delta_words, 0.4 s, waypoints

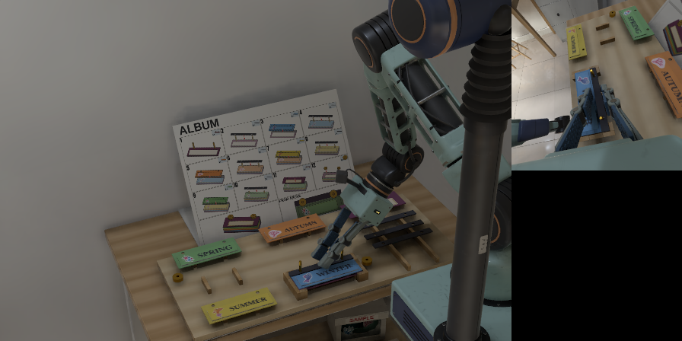R 94 1145 1473, -61 75 -25, -37 0 93, 22. Base. Camera 1214, -3 53 85, 100 5 0

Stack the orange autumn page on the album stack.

R left 2 up 22 away 4 open 40 B500500500
